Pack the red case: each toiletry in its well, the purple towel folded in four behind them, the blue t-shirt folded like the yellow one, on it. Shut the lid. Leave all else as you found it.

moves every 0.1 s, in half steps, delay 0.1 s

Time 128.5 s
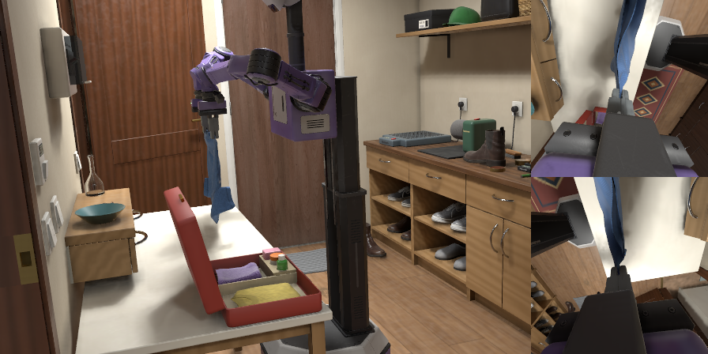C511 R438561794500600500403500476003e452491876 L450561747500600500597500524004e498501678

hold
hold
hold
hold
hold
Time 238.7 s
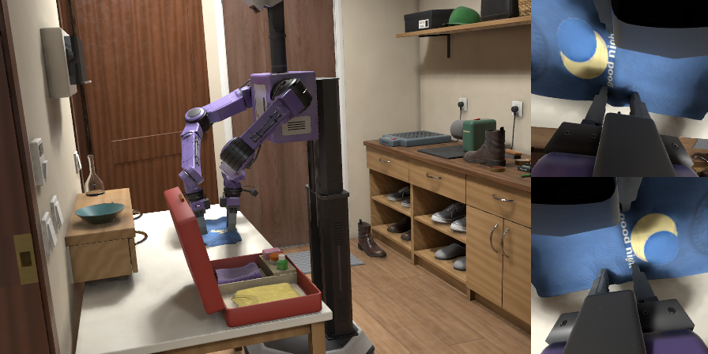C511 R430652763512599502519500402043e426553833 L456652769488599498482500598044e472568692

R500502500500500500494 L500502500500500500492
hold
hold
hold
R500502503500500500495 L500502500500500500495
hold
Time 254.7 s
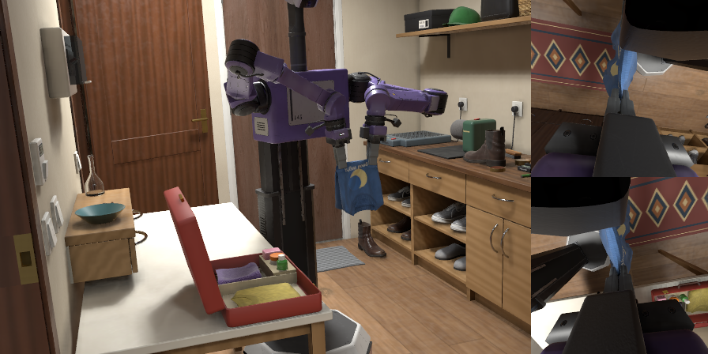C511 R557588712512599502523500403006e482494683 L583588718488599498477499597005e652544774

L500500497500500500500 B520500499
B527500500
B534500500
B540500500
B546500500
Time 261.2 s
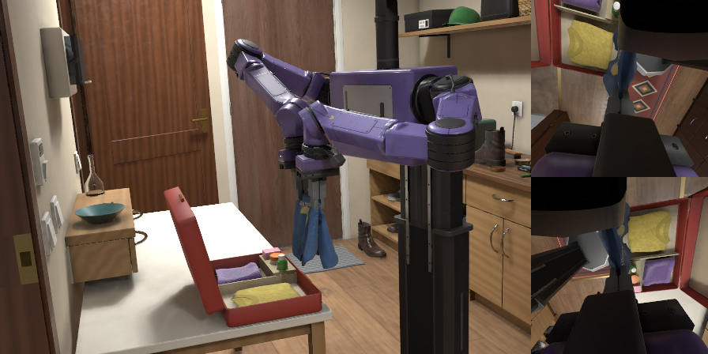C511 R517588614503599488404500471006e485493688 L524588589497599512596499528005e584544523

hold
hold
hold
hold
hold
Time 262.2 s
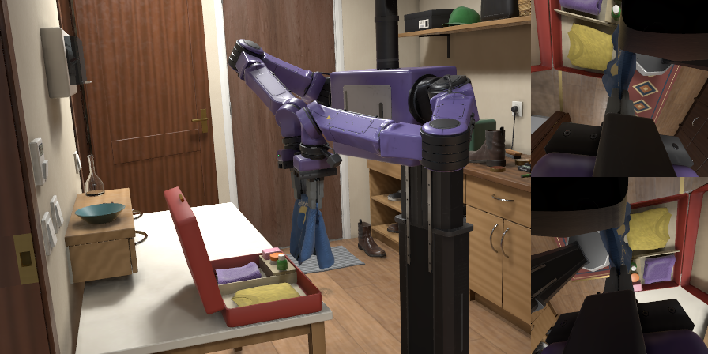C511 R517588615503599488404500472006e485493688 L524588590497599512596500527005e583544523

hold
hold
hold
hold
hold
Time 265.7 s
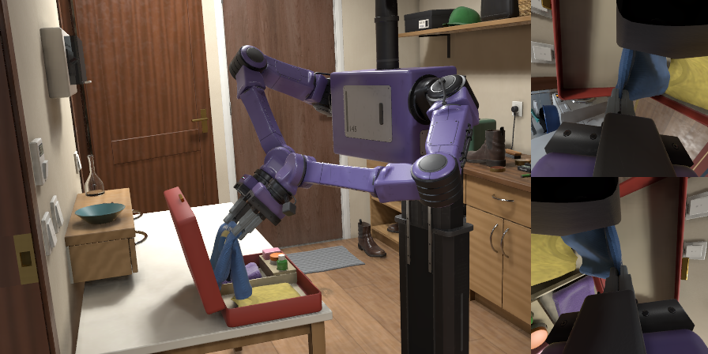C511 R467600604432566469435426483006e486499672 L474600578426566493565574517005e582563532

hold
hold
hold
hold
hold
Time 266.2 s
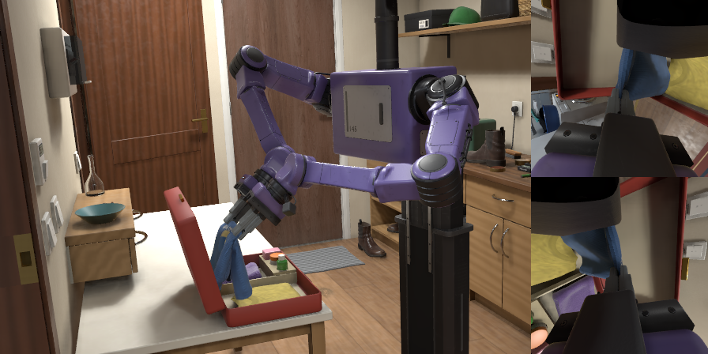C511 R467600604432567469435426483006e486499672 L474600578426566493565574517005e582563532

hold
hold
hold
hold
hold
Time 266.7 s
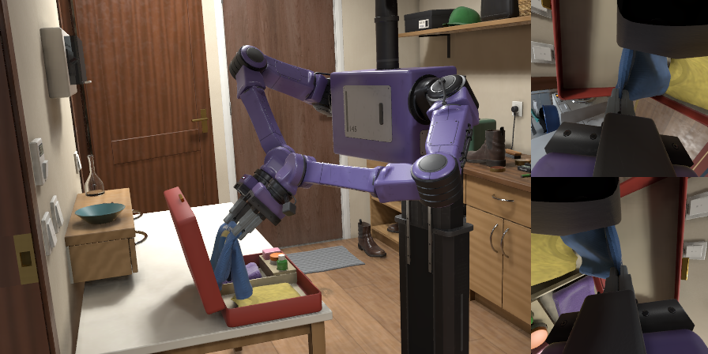C511 R467600604432567469435426483006e486499672 L474600578426566493565574517005e582563532

R496506499 L496506499
R491514498 L491514498
R487526497 L487524497
R485534496e489530494 L485532496
R487538497 L487538497
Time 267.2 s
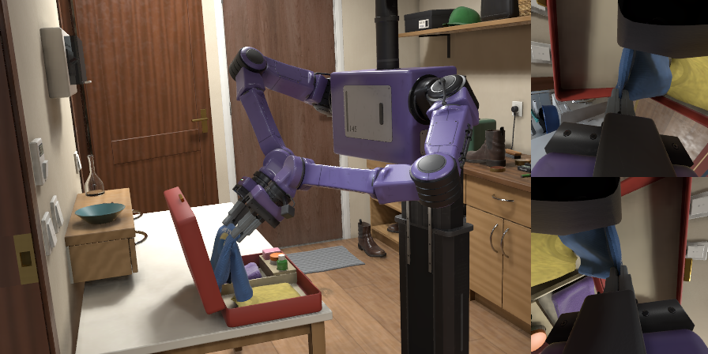C511 R466602603432567470435426483006e485502671 L473602578426566493565574517005e581563533

R491538498 L491540498
R496538499 L497540500
R502538501 L502536501e505518509
R507532501 L507530501
R515524504 L513524503
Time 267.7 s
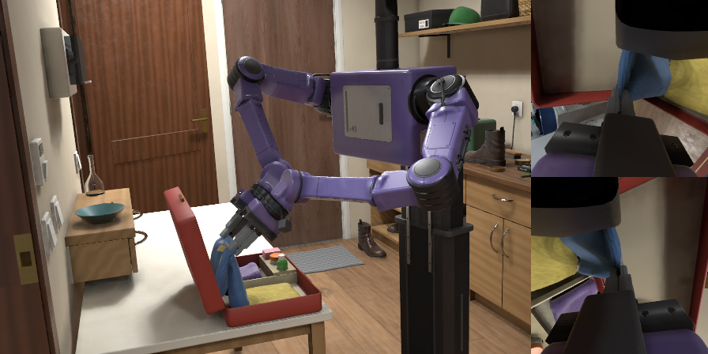C511 R465611603432567470435426483006e484509668 L471611578426566493565574517005e581566534

R526516506 L525516505
R535512511 L536512509
R536508509 L538508510
R532504508 L532506508
R520502504 L519504505
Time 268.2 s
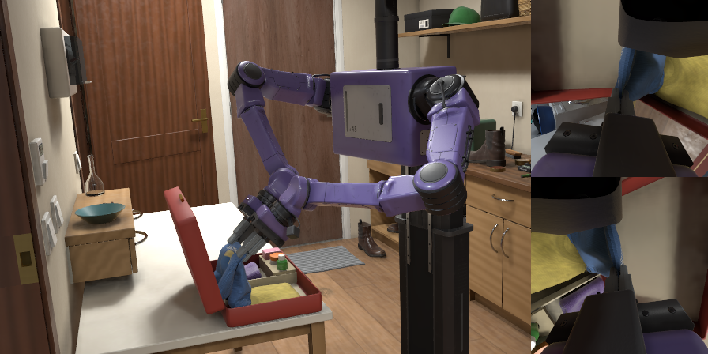C511 R470614605432567469435426483006e485510666 L477614579425566493565574517005e586568533

R510502503
L503500500
hold
hold
R507498501 L506498502
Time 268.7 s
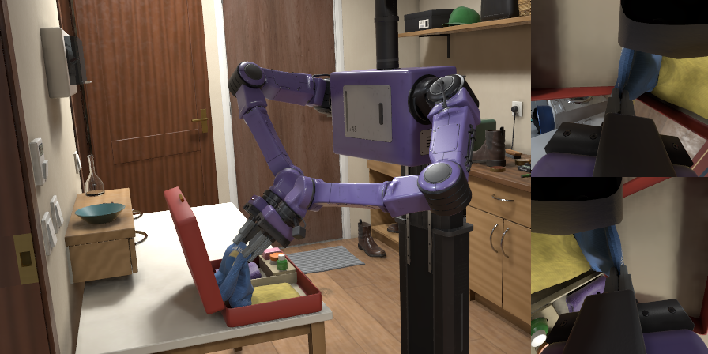C511 R472614605432567469435426483006e485511666 L479614580426566493565574517005e586568533

R513498503 L515498504
R526496506 L526498506
R534496509e501502496 L534496509e524506496
R540496512 L538496510e527506496
R540498512 L541498510e529506496
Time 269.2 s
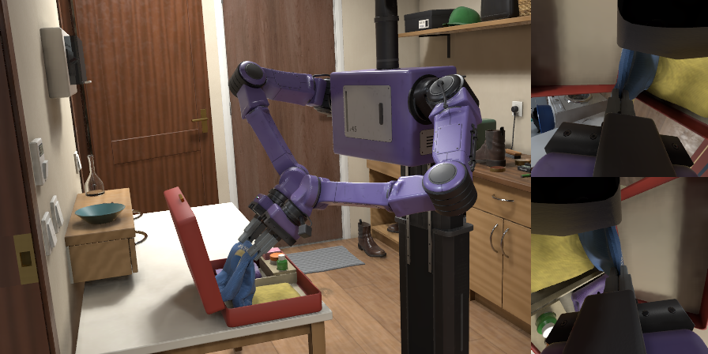C511 R478614606432567469435426483006e485511665 L484614581426566493565574517005e590568532

R541502510 L541502510
R539506509 L541506510
R539512509501500498500 L540512512500500497500
R538514510 L538514510
R532514508 L529514508
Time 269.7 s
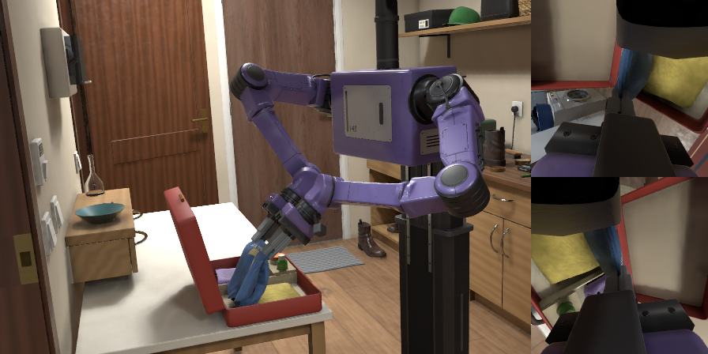C511 R486615608432567470435426483006e487512661 L493615583426567493565574517005e595569531

R523512506 L523512506501500498500
R513508503
R506504502501500498500
hold
L500500500
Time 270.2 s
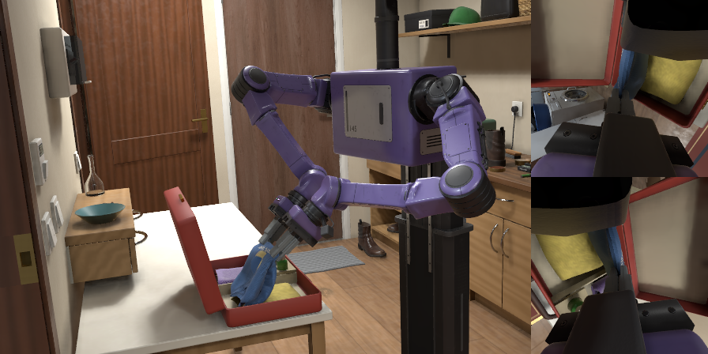C511 R489617609433568470434427483006e487514660 L496617584427568493566573518005e597569531

hold
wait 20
R504504501 L504504501
R509510502500500497500 L509510502500500497500
R515518504501500496500 L516520506501500496500
R521526506501500493500 L522526505502500491500
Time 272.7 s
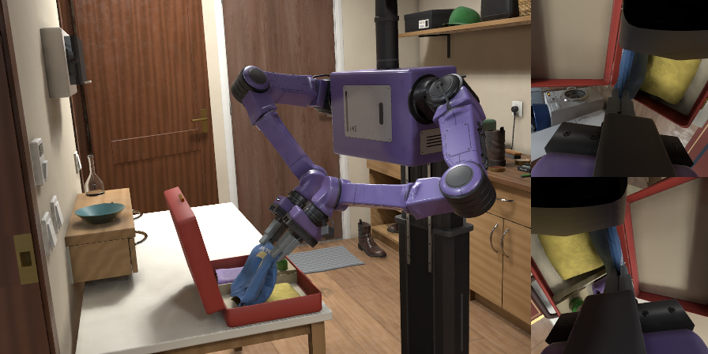C511 R490618609433569470433428483006e487515659 L497618584427568493566573518005e598569531

R526532506502500491500 L526532506502500491500
R528534507503500490500e497528497 L528534507503500490500e512508505
R526534506503500490500 L526536509503500490500e511510506
R523534506502500488500 L523534506503500490500e509508505
R519532505502498488500 L519532505503500490500
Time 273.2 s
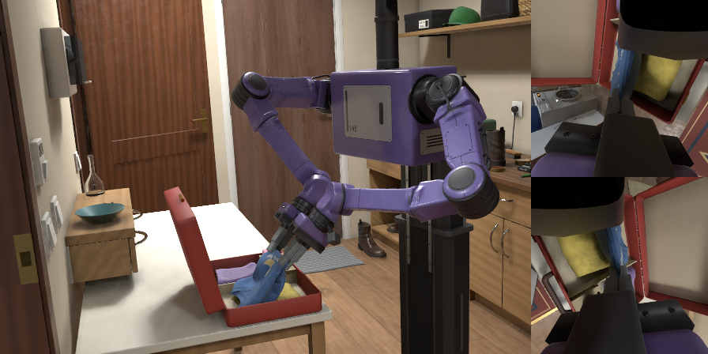C511 R495625611438573472429433481006e487520658 L502625585432573495571567519005e600570531

R519532505502498488500 L519532505503500490500
R516532506503500490500 L516532506502500488500
R517532504503500490500 L516532506502500488500
R515534504503500490500 L515534504502500488500
R515534504503500487500 L516536503505500488500
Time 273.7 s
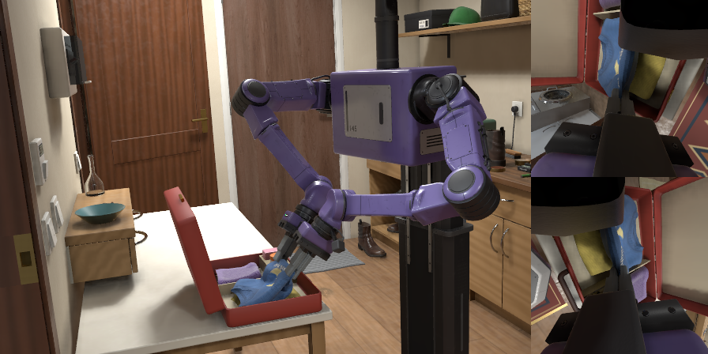C511 R499632612444579473424439480006e487524658 L506632586438579496576561520005e599571532

R515538504504500485500 L516538503503500487500
R515540504504500485500 L515540504504500485500e498508506
R513536503503500487500 L512536505503500487500
R510528503502500491500 L509528502503500490500
R506516502 L504516501
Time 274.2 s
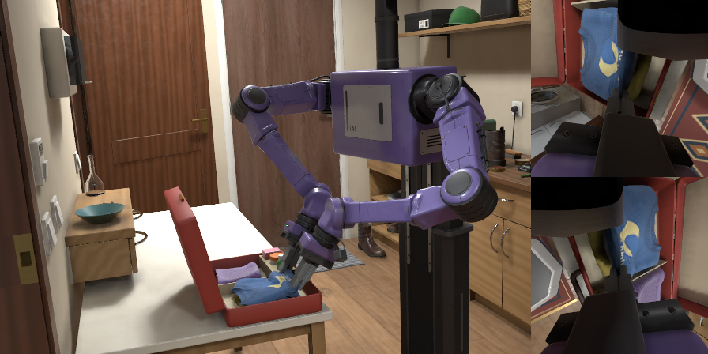C511 R502640612452584475418447478006e487529658 L509640587446584498582553522005e598573533

R503508503501500496500 L503508500
hold
hold
R500500500500500500500
hold
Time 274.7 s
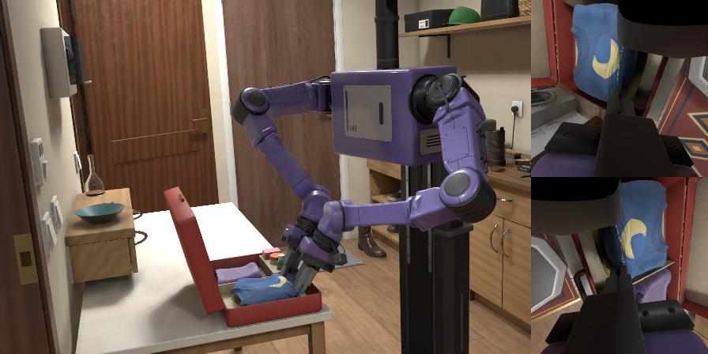C511 R503641613454585475417449478006e486529659 L509641587447585498583552522005e598573533

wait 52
R500500500500500500505 L500500500501500498506
hold
R498500499500500500510 L500500500500500500510
R498500499500500500504 L500498500500500500504
hold
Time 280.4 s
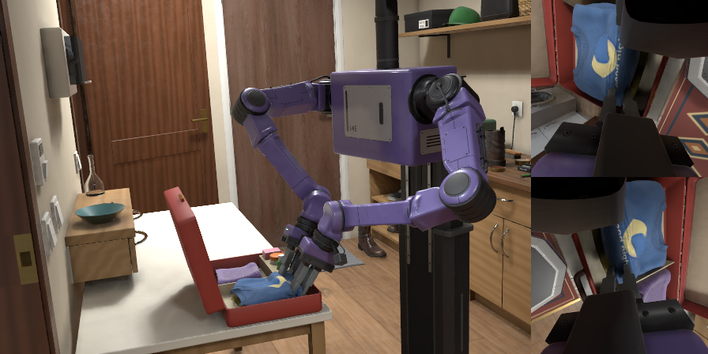C511 R503641612454585475417449478010e487529658 L509641587447585499583551522010e598573533

R500498500500500500497 L500498500500500500497
hold
R500498500500500500503 L500500500500500500503
R500500500500500500509 L500500500500500500510
hold
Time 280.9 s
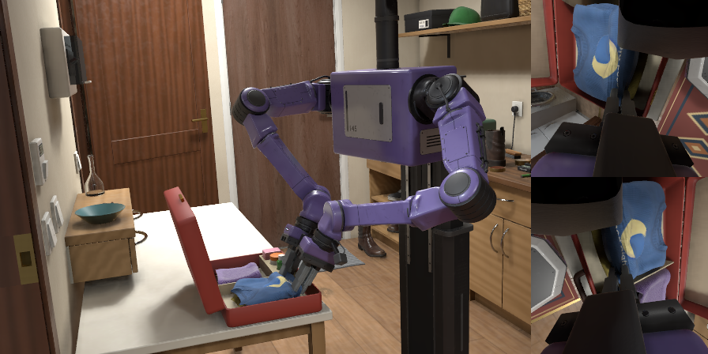C511 R503641612454585475417449478016e487529658 L509641587448585499583551522016e598572533

R500500500500500500505 L498498499500500500504
R499498502
hold
hold
hold
R501498498 L502498501
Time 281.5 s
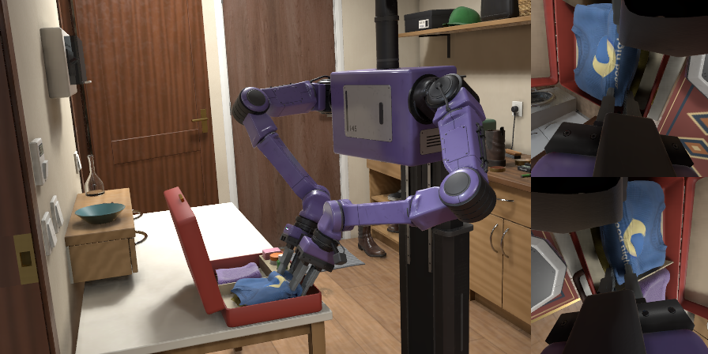C511 R502641613454585475417449478021e486529659 L509641587448585499583551522020e598572533

R503494500 L503494503
R509486502 L509486502
R513476506501500498503 L513476503500500500503
R518468507 L517468504500500497500
R519464508e496478507 L520464504
R518470507500500497500 L519468502
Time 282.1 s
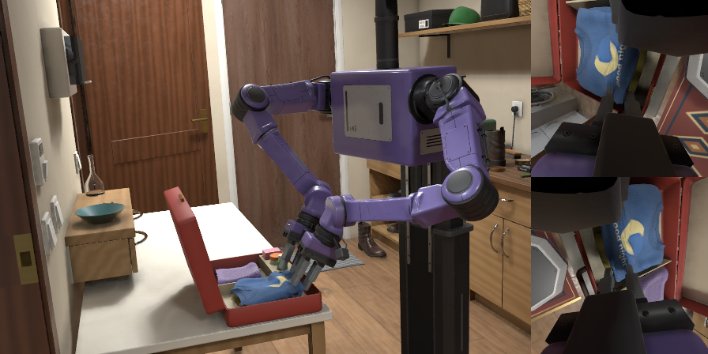C511 R505637613454586475417449478024e486525659 L511637587448585499583551522023e599570531

R512476505 L514476501
R507486504 L507486501
L503494500
hold
hold
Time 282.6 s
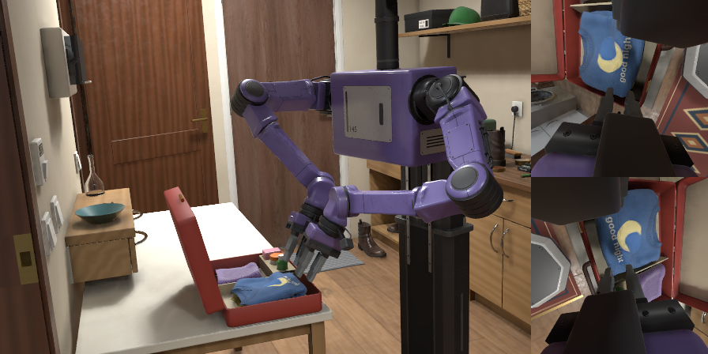C511 R507633614455586475416450478024e486523660 L514633588449586499584550522023e601569530

R497476503503502500500 L509480492501500496504
R496448507504502498504 L518460481501500493513e515476484
R495410512507502495500 L534432465499500489500e527458473
R494386516509502492500 L545420454499498486506e535446467
R493376515510504490500 L550420448500498484500e541438466
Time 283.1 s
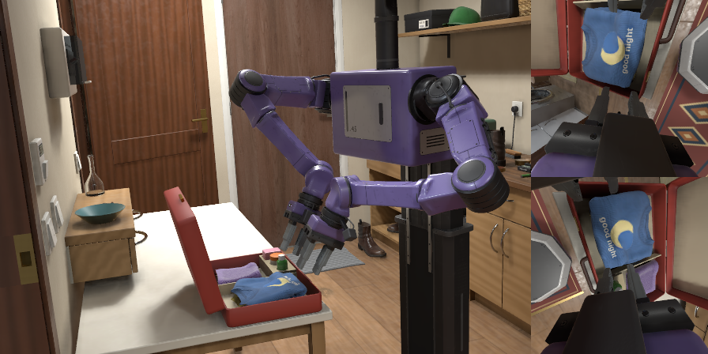C511 R506620616457588479415453477028e485511665 L518623583453588499586546522042e604563526

R488382511510504490500 L552434447501496483507e545440470
R479390506509502489500 L553450445501494483500
R466396501509502489500e500436585 L557462440501492483507
R450398495509502486500e498452591 L560468436501490483500
R435400494510502485500e499466590 L566472432501486483506
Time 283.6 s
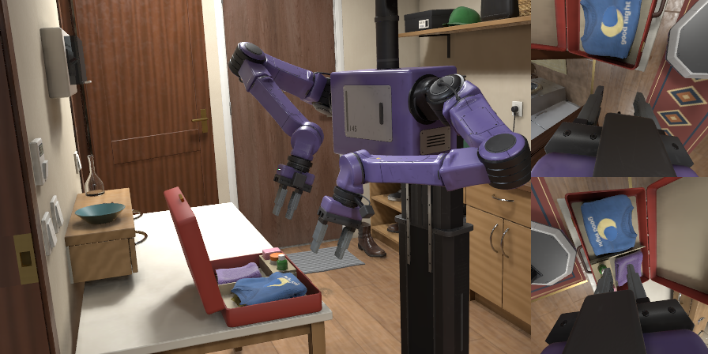C511 R501596617464592485411462476028e485494682 L530612570464593497590535527056e616550521

R422402488510502485500e498478581 L566476432503484484500
R415406484508502484503 L566478432503484484505
R409414482508502484500 L563480435501486486500
R404424481510500482500 L558484442501486486500
R407438481510500482500e491514514 L548488451502488488500
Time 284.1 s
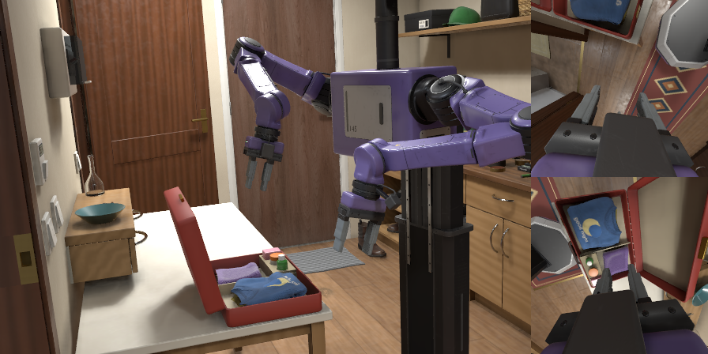C511 R483577614476597492406475475031e485492695 L544607556475597495590525537067e630538521

R408450479508500481500 L537490461500490490503
R413470480507502482500 L524494473
R414484481505502481500 L514496486500496497500
R416496480506500479500
R414502479505500478500e486540455
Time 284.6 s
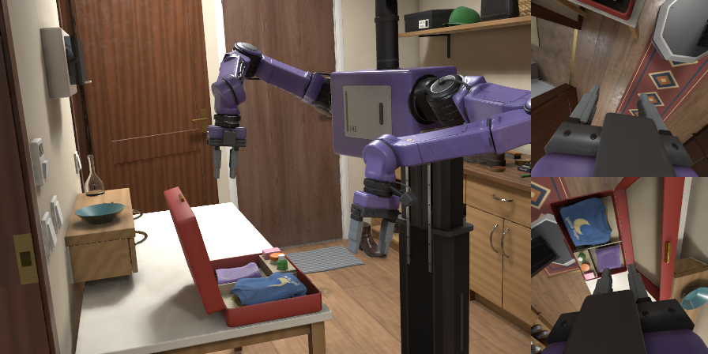C511 R464570610491600498404490475031e483497692 L549606551479598495589521541070e636533522

R410506478506500477500e486550442
R408508476506500477500e490556430
R414508479506500477500
R423506481505500481500
R442504486504500485500
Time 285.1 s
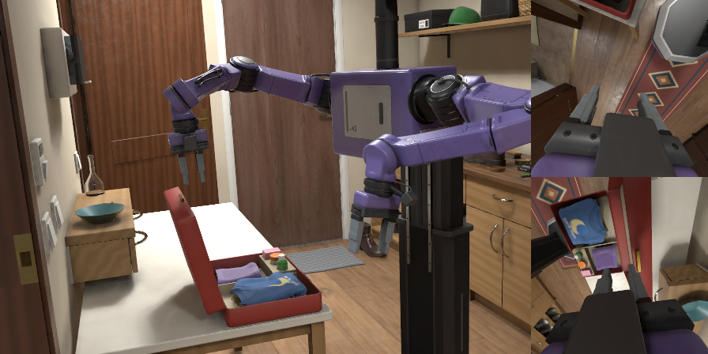C511 R445571605509600502404509475031e481508677 L549606551479598494589521541070e636533522

R459504490503500490500
R478502495
hold
hold
hold
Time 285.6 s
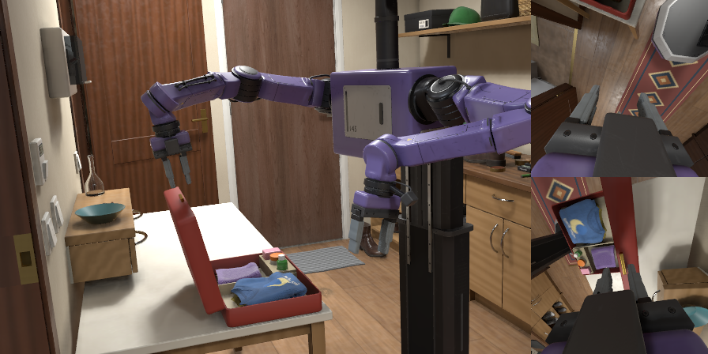C511 R440572604514599504404514475031e483513669 L549606551479598495589521541070e636533522

R500500500
hold
R498504499498500499496
R497512500500500497500
R496524499501502496495
R496532499502502494500 L500500500
R496534499
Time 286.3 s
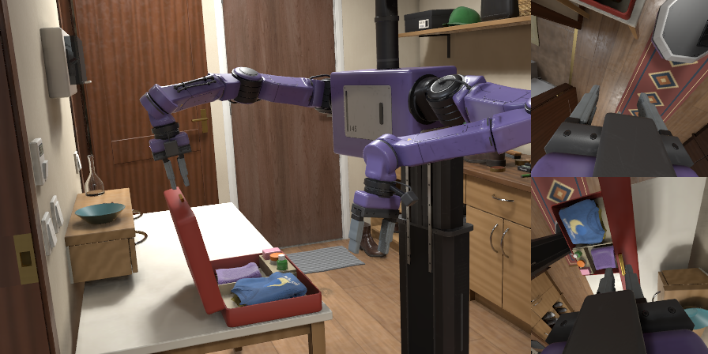C511 R439574604515599504404516475022e483515667 L549606551479598495589521541070e636533522

R500534500
R502528501
R503522503
R503514503500500500497
R502508501500500500497
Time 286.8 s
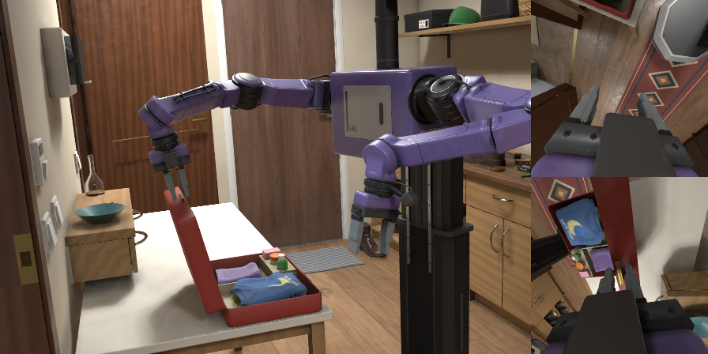C511 R439580604517599504405517476022e483518666 L549606551479598495589521541070e636533522

hold
hold
hold
R500498500
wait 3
R500500500500500500493
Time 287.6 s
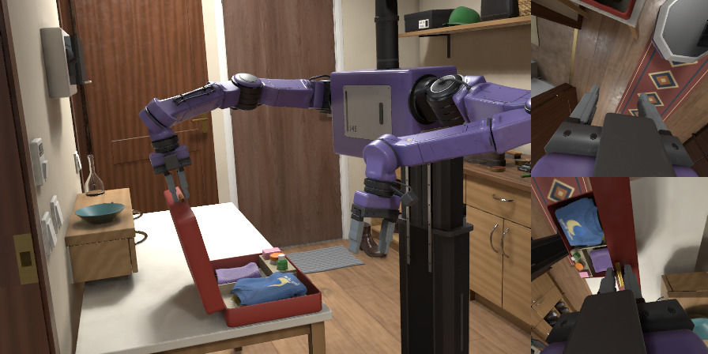C511 R439581604517599504405517476019e483518667 L549606551479598495589521541070e636533522

hold
R500500500500500500496
hold
R500500500500500500497
hold
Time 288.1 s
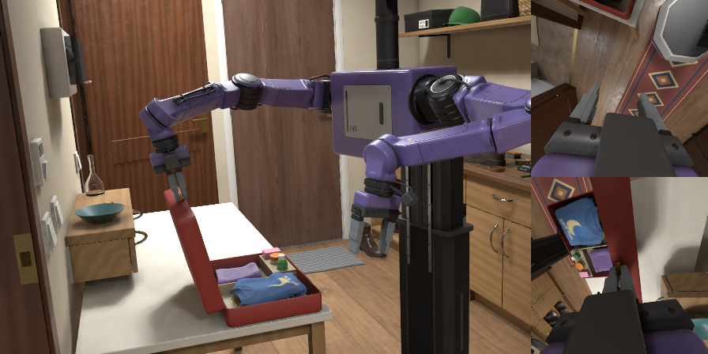C511 R439581604517598504405517475008e483518666 L549606551479598495589521541070e636533522

hold
hold
R507498501499500504500
R515496504498500509500
R526494506497500513500
R534494509496500515500e485462563
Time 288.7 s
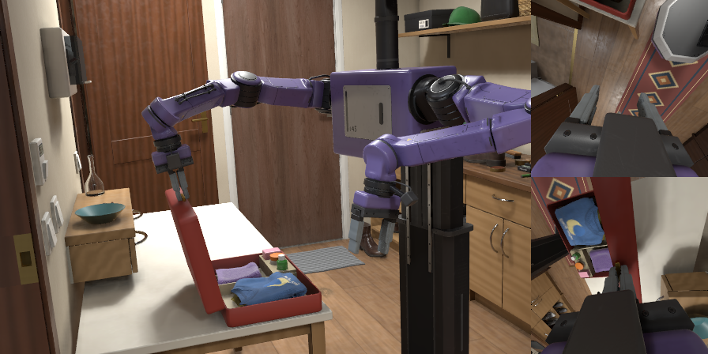C511 R441580605514599504404514475008e482515671 L549606551479598495589521541070e636533522

R538494510494500516500
R540494512494500516500
R540496512494500516500
R540496512496500515500
R540498512496500515500
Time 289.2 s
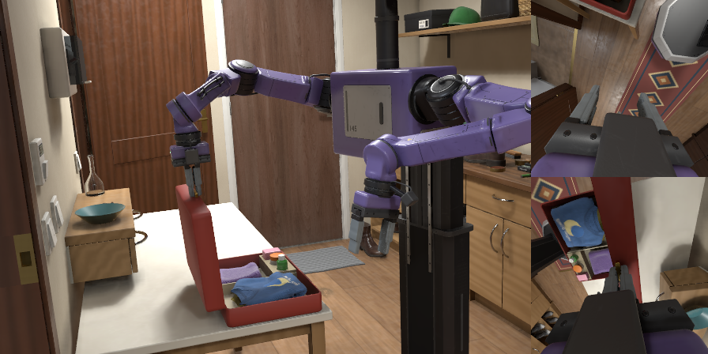C511 R450579607501600500403501475008e480507683 L549606551479598495589521541070e636533522

R538500510496500515500
R534500509497500513500
R529500508497500510500
hold
R509500502
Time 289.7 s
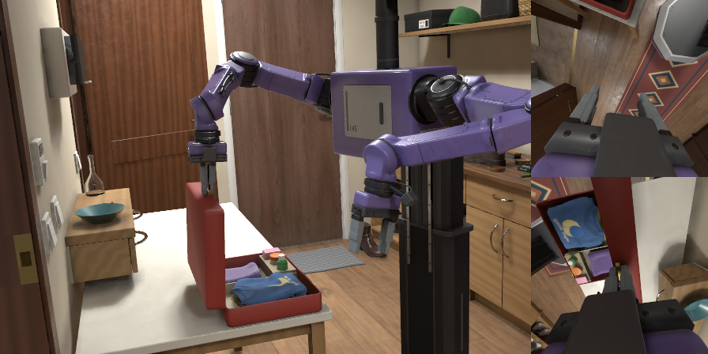C511 R457579609492600497404491475008e481501689 L549606551479598495589521541070e636533522

hold
hold
R510500503499500504500
R523502506497500510500e501492514
R536504509496500517500e503486521
R544506513495500519500e506480521
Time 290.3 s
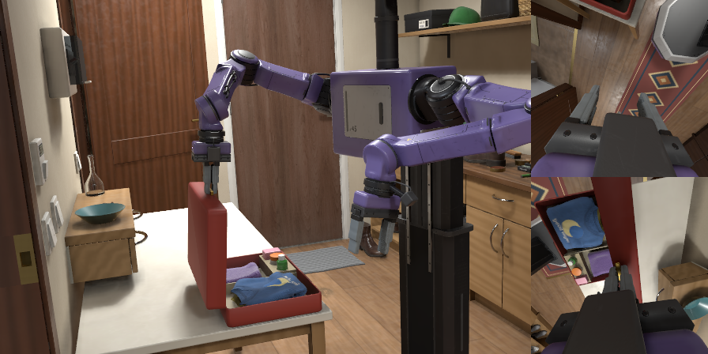C511 R459579609488599496404487475008e481500691 L549606551479598495589521541070e636533522

R548508514495500522500e510474516
R548510514495500522500
R548512514495500522500
R548514514495500522500
R548516514495500522500
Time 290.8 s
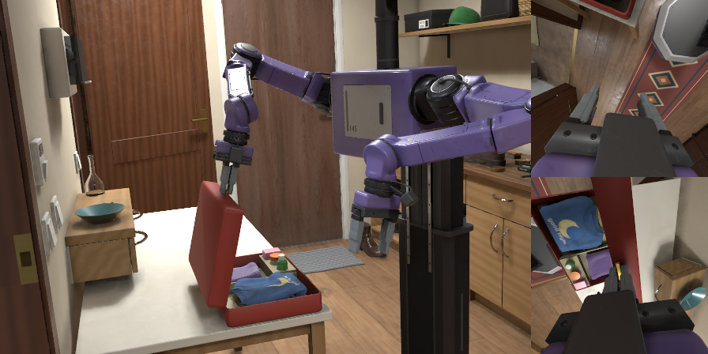C511 R469581612471595492408470476008e484494693 L549606551479598495589521541070e636533522

R548516514495500522500
R547518512495500522500e514480480
R547520512495500522500
R545522511495500522500
R544524513494500523500
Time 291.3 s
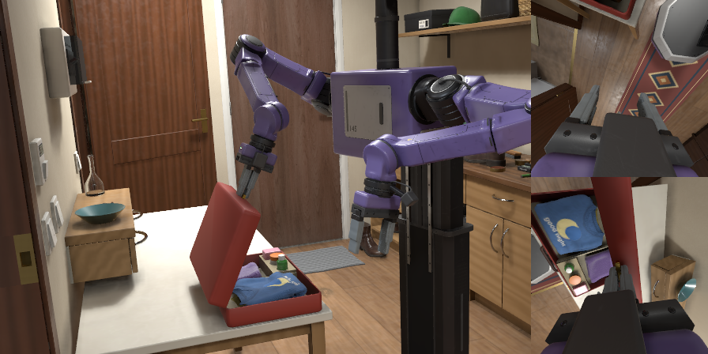C511 R479585615455588488414453478008e487489688 L549606551479598495589521541070e636533522

R544526513494500523500
R542526511495500522500
R541528510494500521500
R541530510494500521500e523506428
R541532510495500522500e526512421
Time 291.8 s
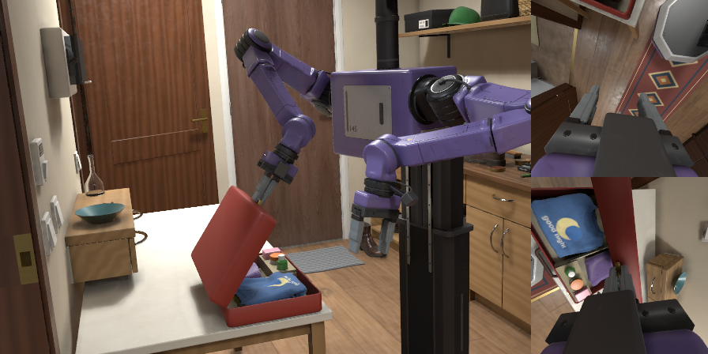C511 R489590617441579484424438480008e492487675 L549606551479598494589521541070e636533522

R538534510494500523500e531518414
R538534510494500523500e539522408
R536536509494500523500
R534538509495502522500
R531538510495502522500e540550416
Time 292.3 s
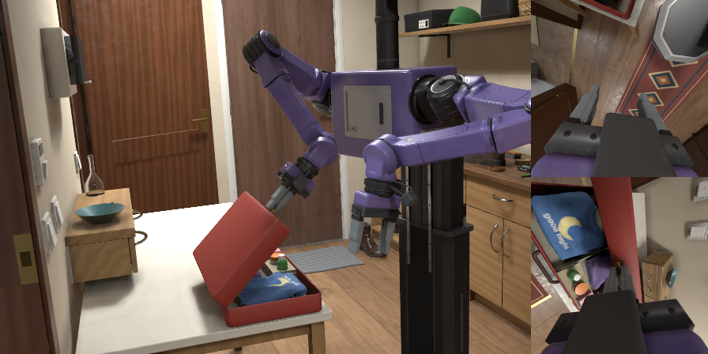C511 R497598619428566480436425483008e501492655 L549606551479598494589521541070e636533522

R526536509495502519500e529556433
R523530506496500515500e519552451
R515518504498500509500e511534470
hold
hold
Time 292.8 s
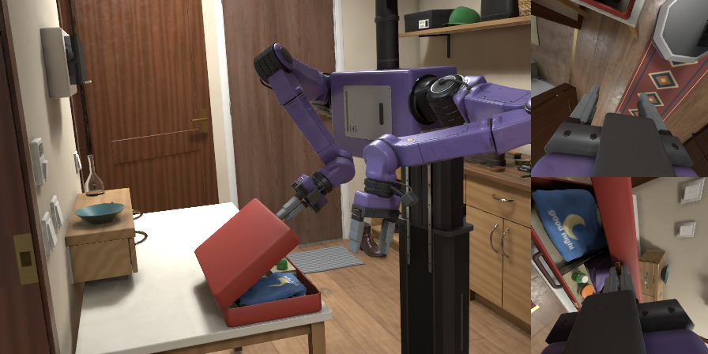C511 R502604620420556479446417486008e505501645 L549606551479598495589521541070e636533522

hold
hold
Re481514510
Re446540531
Re421568549
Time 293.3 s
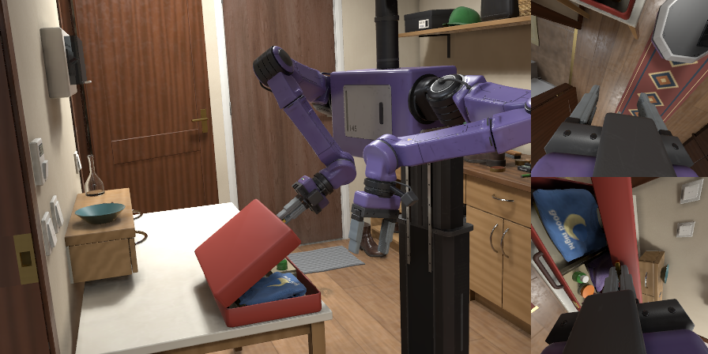C511 R502604620420556479446417486008e502503646 L549606551479598495589521541070e636533522

Re412586563
Re416594571
Re429604574
Re438610579
R500502500e450616583
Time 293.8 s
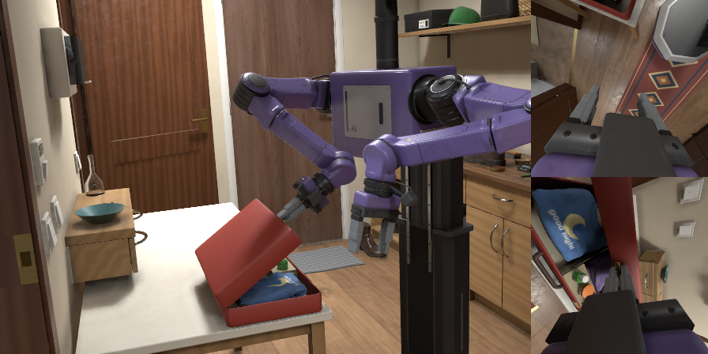C511 R502604620420556479446417486008e485523661 L549606551479598495589521541070e636533522

Re466618583
Re479622586
Re491618586
Re503616585
Re517612581
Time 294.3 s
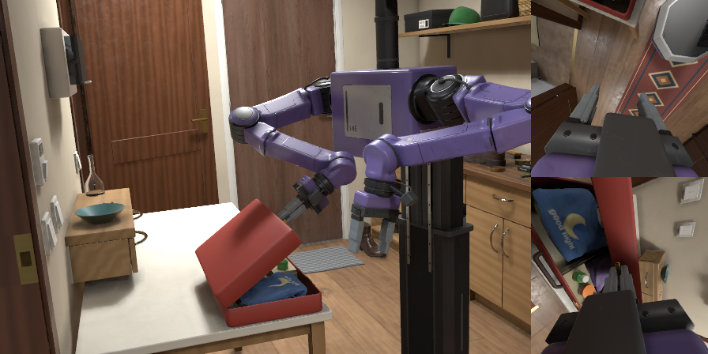C511 R502604620420556479446417486008e481548678 L549606551479598495589521541070e636533522

Re526604576
Re534594569
Re537584562
Re541576554
Re543568548
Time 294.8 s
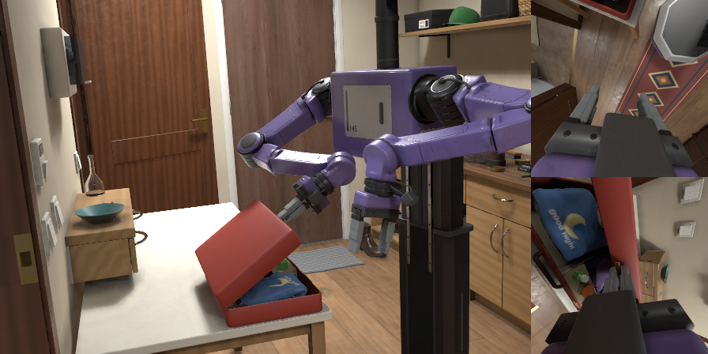C511 R502604620420556479446417486008e488569692 L549606551479598495589521541070e636533522

R500502500499500502500e542556540
R506508502497500503500e534540525
R510516503498500506500
R516524506498500509500
R521532506497500510500
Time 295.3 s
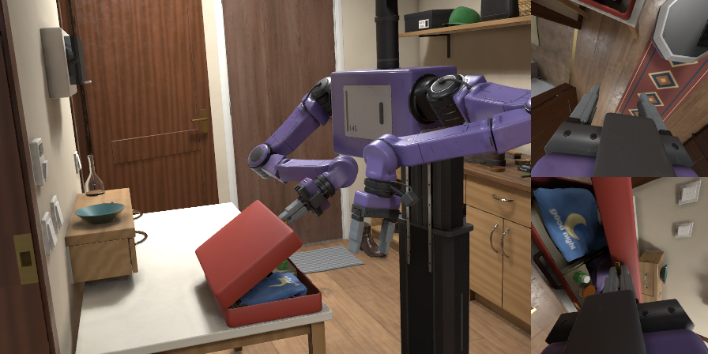C511 R504606621418553478449415487008e495577697 L549606551479598495589521541070e636533522

R523538506497500510500
R525544507497500510500
R523546506497500510500
R522548508497500510500
R522548505497500510500
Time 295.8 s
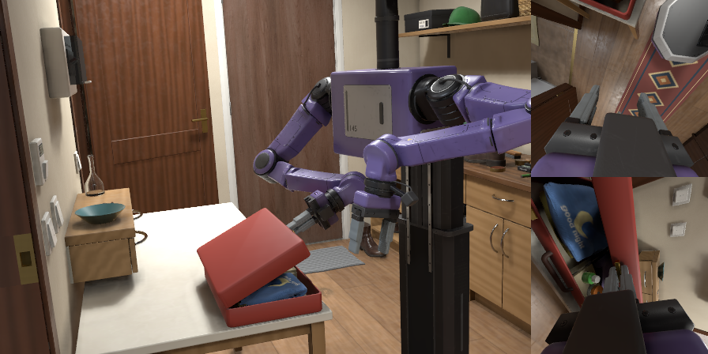C511 R508615622413543476458410489008e499581696 L549606551479598495589521541070e636533522

R519550505497500510504
R517550504497502510500
R516550503497502510500
R513548503497502510500
R512546502498500509500
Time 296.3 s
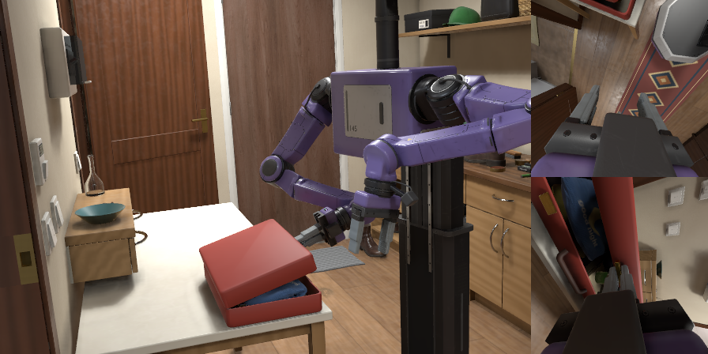C511 R512625623409533476468406492009e504585693 L549606551479598495589521541070e636533522

R509542502496500507500
R509540502498500506500
R506536502498500506504
R504532501498500506500
R504526501
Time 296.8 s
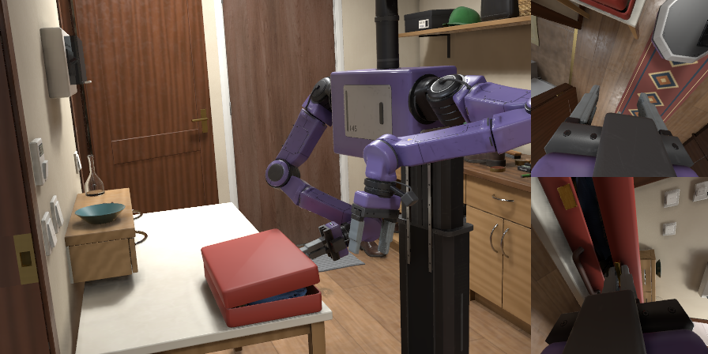C511 R513633624407526475475403494009e508588691 L549606551479598495589521541070e636533522

R503524500497500503500
R503522500499500502500
R503518500499500502500
R501516498
R501514498500500500500
